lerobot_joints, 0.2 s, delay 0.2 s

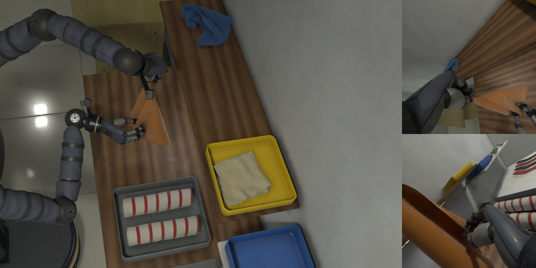R joints 41 1 -62 101 -46 -99 149, 593 18 1135, 94 28 -17, 29 -96 0, 3, tips 15 38 124, 21 56 125, 4 56 125, -13 51 121, -27 53 109. L joints 126 -2 -110 51 90 -98 57, 630 50 1334, -11 29 -95, -94 -34 0, 0, tips 12 -44 124, 22 -51 126, 5 -51 127, -12 -47 121, -27 -49 110. Torso joints 777. Base. Camera 442 -819 2424, 23 50 -84, 96 -24 12
{"right_j1.pos": 40.6, "right_j2.pos": 0.5, "right_j3.pos": -62.2, "right_j4.pos": 101.1, "right_j5.pos": -45.5, "right_j6.pos": -98.8, "right_j7.pos": 148.7, "right_grip.pos": 3, "right_thumb_x.pos": 14.7, "right_thumb_y.pos": 38.3, "right_thumb_z.pos": 123.8, "right_index_x.pos": 21.1, "right_index_y.pos": 55.8, "right_index_z.pos": 124.9, "right_middle_x.pos": 3.7, "right_middle_y.pos": 56.5, "right_middle_z.pos": 124.6, "right_ring_x.pos": -12.9, "right_ring_y.pos": 50.6, "right_ring_z.pos": 121.4, "right_little_x.pos": -27.5, "right_little_y.pos": 53.1, "right_little_z.pos": 109.4, "left_j1.pos": 126.3, "left_j2.pos": -2.1, "left_j3.pos": -109.7, "left_j4.pos": 51.2, "left_j5.pos": 89.6, "left_j6.pos": -97.6, "left_j7.pos": 57.4, "left_grip.pos": 0, "left_thumb_x.pos": 12.2, "left_thumb_y.pos": -44.2, "left_thumb_z.pos": 124.2, "left_index_x.pos": 21.7, "left_index_y.pos": -50.7, "left_index_z.pos": 125.8, "left_middle_x.pos": 4.6, "left_middle_y.pos": -51.0, "left_middle_z.pos": 126.7, "left_ring_x.pos": -12.1, "left_ring_y.pos": -46.6, "left_ring_z.pos": 121.1, "left_little_x.pos": -27.2, "left_little_y.pos": -49.2, "left_little_z.pos": 109.5, "t1.pos": 776.5, "forward.pos": 0.0, "left.pos": 0.0, "turn_left.pos": 0.0}

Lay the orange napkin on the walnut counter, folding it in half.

{"right_j1.pos": 40.1, "right_j2.pos": 0.6, "right_j3.pos": -62.5, "right_j4.pos": 100.8, "right_j5.pos": -45.9, "right_j6.pos": -98.6, "right_j7.pos": 149.3, "right_grip.pos": 3, "right_thumb_x.pos": 14.9, "right_thumb_y.pos": 38.2, "right_thumb_z.pos": 123.5, "right_index_x.pos": 21.1, "right_index_y.pos": 55.9, "right_index_z.pos": 124.8, "right_middle_x.pos": 3.7, "right_middle_y.pos": 56.6, "right_middle_z.pos": 124.5, "right_ring_x.pos": -12.9, "right_ring_y.pos": 50.6, "right_ring_z.pos": 121.4, "right_little_x.pos": -27.5, "right_little_y.pos": 53.1, "right_little_z.pos": 109.4, "left_j1.pos": 126.3, "left_j2.pos": -2.1, "left_j3.pos": -109.7, "left_j4.pos": 51.2, "left_j5.pos": 89.6, "left_j6.pos": -97.6, "left_j7.pos": 57.4, "left_grip.pos": 0, "left_thumb_x.pos": 18.6, "left_thumb_y.pos": -72.6, "left_thumb_z.pos": 110.5, "left_index_x.pos": 18.9, "left_index_y.pos": -33.4, "left_index_z.pos": 118.1, "left_middle_x.pos": 4.5, "left_middle_y.pos": -41.4, "left_middle_z.pos": 121.4, "left_ring_x.pos": -12.1, "left_ring_y.pos": -46.5, "left_ring_z.pos": 121.1, "left_little_x.pos": -27.2, "left_little_y.pos": -49.1, "left_little_z.pos": 109.5, "t1.pos": 776.5, "forward.pos": 0.1, "left.pos": 0.0, "turn_left.pos": 0.0}
